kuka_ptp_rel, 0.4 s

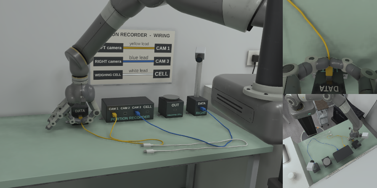R joints -54 68 -11 63 -9 51 -61, 569 518 827, 16 0 -99, -8 100 -2, 0, tips 0 -13 158, 30 121 160, 0 9 160, -30 118 163. Torso joints 828. Camera -496 476 1225, 95 -18 -25, -18 -98 4

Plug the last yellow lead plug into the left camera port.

PTP_REL {A1 0.06, A2 -0.21, A3 0.00, A4 -0.01, A5 -0.09, A6 0.24, A7 -0.14}
